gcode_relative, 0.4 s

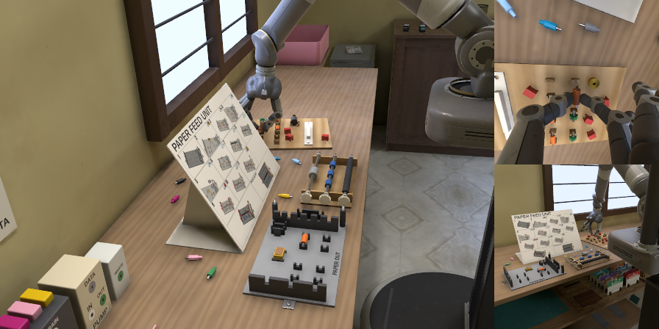R 678 -86 68, 12 4 -99, 95 29 13, 8, tips 0 -17 176, 30 105 172, 0 14 177, -30 105 172. Base. Camera 146 1275 686, 35 -81 -46, -93 -37 -6

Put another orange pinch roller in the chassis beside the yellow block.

G91 G1 X-5.8 Y3.0 Z3.9 A0.0 B0.0 C0.0 S0.0
M100 (index) 0.0 -1.4 0.8
M100 (ring) 0.0 -6.4 3.1
